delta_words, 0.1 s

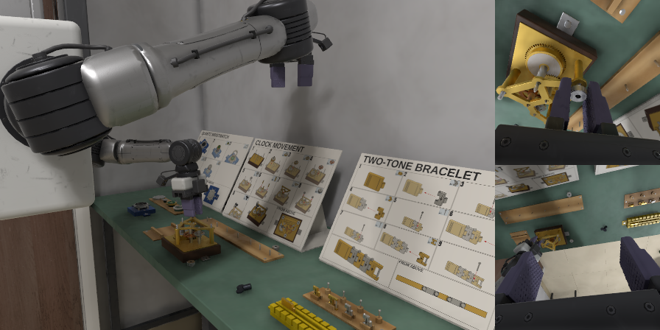R 109 -27 1020, 0 100 0, 54 0 -84, 94. L -163 332 1122, 9 99 -7, 61 0 79, 18. Base. Camera 424, 0 17 98, 100 2 0

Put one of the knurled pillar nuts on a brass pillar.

R right 0 L right 0 open 10 B500500500
